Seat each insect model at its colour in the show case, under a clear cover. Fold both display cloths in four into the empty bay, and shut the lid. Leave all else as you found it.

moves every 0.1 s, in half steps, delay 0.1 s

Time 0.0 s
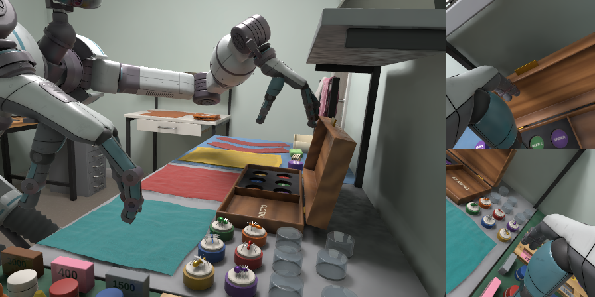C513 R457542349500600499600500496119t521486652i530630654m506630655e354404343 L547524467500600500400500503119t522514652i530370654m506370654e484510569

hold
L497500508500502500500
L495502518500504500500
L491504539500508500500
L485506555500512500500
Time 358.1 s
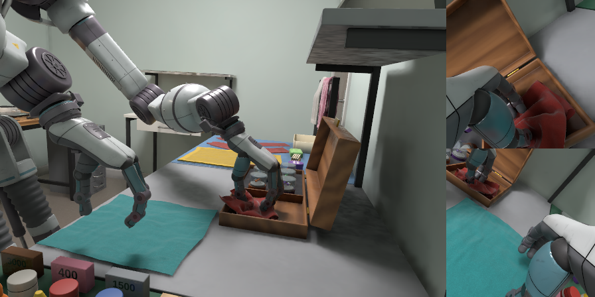C513 R455559380500600500598500481074t521511653i530605655m506606655e379448298 L525572431498600500403498522030t522467653i530417655m506417654e436525533

hold
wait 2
Li500489500m500489500
Li500487501m500488501
Li500486501m500487501
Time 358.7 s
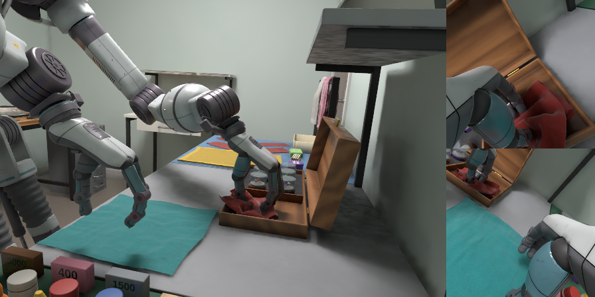C513 R455559380500600500598500481074t521511653i530605655m506606655e379448298 L525572431498600500402498522031t522467653i530416655m506415654e437525533

Li500485500m500487500
Li500486500m500487500
Li500486500m500488500
hold
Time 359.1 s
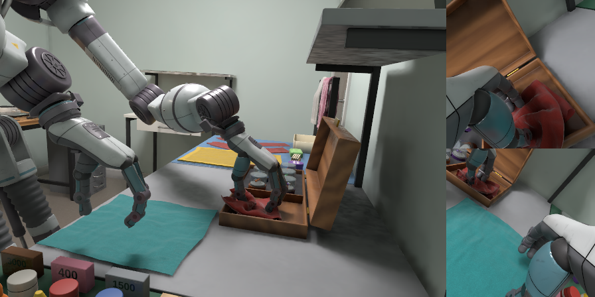C513 R455559380500600500598500481074t521511653i530605655m506606655e379448298 L525572431498600500402498522047t522467653i529401655m506399654e436525533

hold
hold
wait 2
Li500494500m500482500
Li500492500
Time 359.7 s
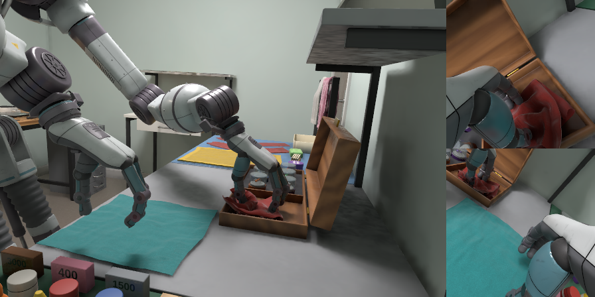C513 R455559380500600500598500481074t521511653i530605655m506606655e379448298 L525572431498600500402498522052t522467653i529395655m506393654e436525533

Li500492500m500482499
Li500494500m500487499
Li500494500
Li500495500m500491500
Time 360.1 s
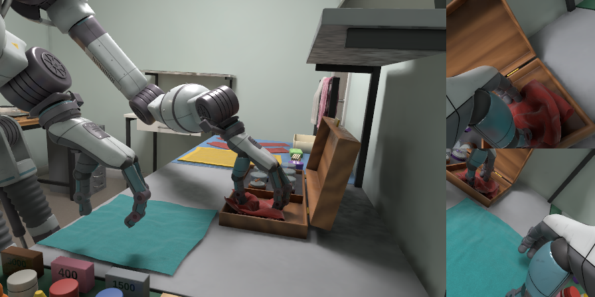C513 R455559380500600500598500481074t521511653i530605655m506606655e379448298 L525572431498600500402498522064t522467653i529387655m506377654e436525533

Li500495500m500493500
Li500494499
Li501494499
Li501494499
